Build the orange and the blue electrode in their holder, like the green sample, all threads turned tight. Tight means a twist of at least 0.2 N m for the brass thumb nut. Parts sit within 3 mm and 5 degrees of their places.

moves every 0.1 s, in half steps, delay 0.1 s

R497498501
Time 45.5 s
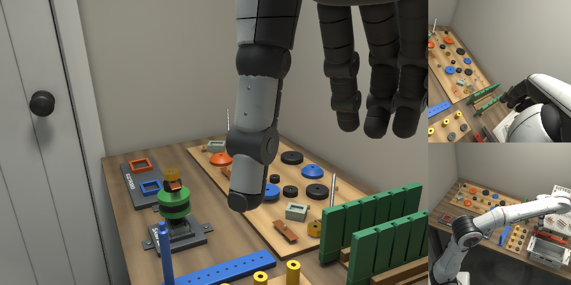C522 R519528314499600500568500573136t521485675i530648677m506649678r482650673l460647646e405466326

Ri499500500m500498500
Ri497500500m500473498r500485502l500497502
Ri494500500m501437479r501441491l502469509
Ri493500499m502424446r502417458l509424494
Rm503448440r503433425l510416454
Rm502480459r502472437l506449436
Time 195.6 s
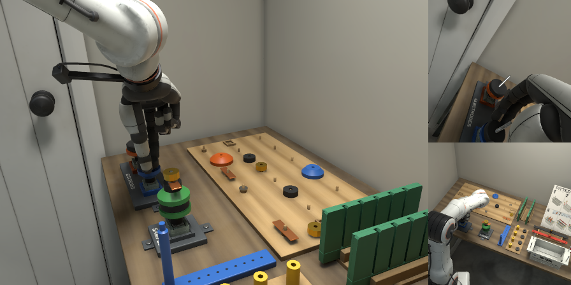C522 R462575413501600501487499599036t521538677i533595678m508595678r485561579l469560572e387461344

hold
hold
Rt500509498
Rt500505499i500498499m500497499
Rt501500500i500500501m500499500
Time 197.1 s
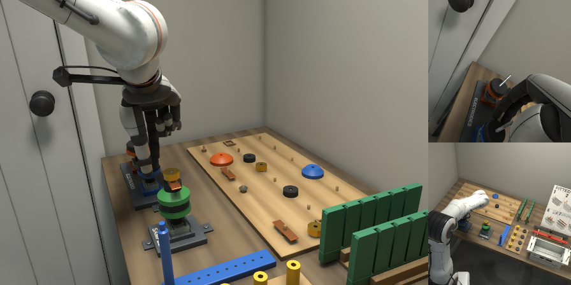C522 R462576413501600501487499599046t521533677i533600678m508601678r486557588l469557579e388461345

R499492497
R499482497r500500503l501500502
R498480499l501500502
Rl501500502
R500496500l500500502
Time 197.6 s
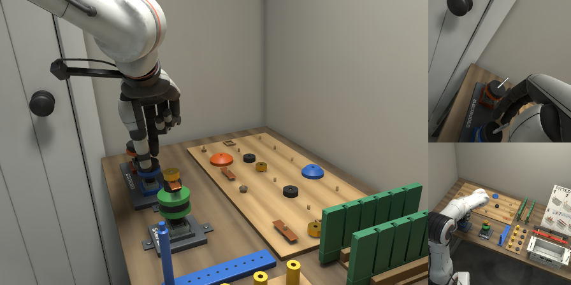C522 R462573413501600501487499599046t521533677i533600678m508601678r486557594l469557582e386461344

Rl500499502
hold
Rt500498500i500503500m500499499
Rt499488502i498515503m499487492l501500500
Rt500472503i495530503m499466467
Rt500461499i491538498m500467447
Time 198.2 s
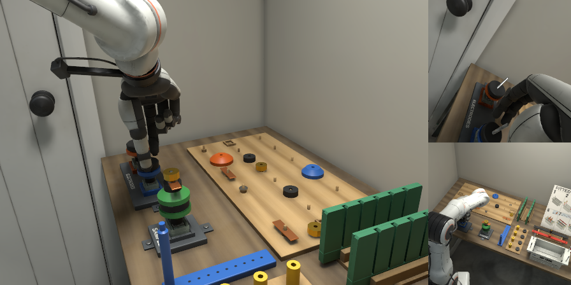C522 R462573413501600501487499599051t521529677i533606679m508596675r486557594l469556584e386461344

Rt501466496i492530495m503482448l500500501
Ri493516496m501495469
Ri497506498m500497488
Rm500499492
hold
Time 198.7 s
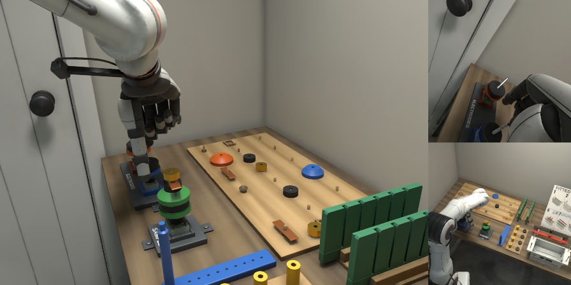C522 R462573413501600501487499599099t522485675i522648676m509563612r486557594l469556585e386461344

hold
hold
R513496509500504500500t500510502i500494501
R529494521500510500500t500515502i500489501
R549500535500518500500t500514501i500491500
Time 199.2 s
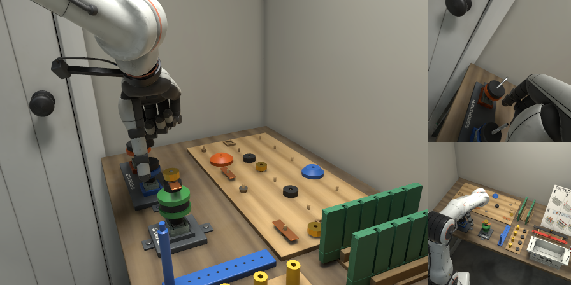C522 R463572414501600501488499599094t522487676i522642678m509562606r486557594l469556585e387461344

R563508543502526501500t500510499i500494498
R575514554502534501500t499509499i499493499
R581516558501536498500t499511500i499489500
R583516559502536497500t500513500i500487500
R580514557502536497500t500512500i500488500
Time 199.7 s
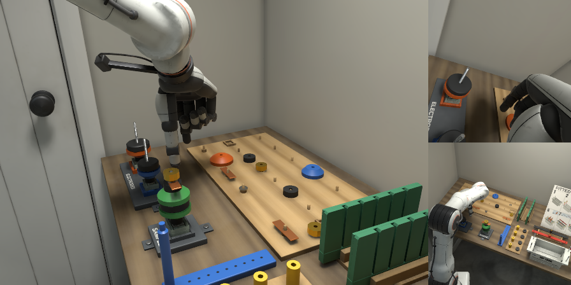C522 R481575427499600500514500599065t521508677i521626678m509562606r486557594l469556585e399464351

R573514553502534497500t500509498i500488493
R563512546502530497500t500508493i500488486
R552510537503524495500t501509485i500495491
R542510530502518494500t501507486i501497491
R529514521501512496500t502510497i502491497m500500498r500500499l501500499
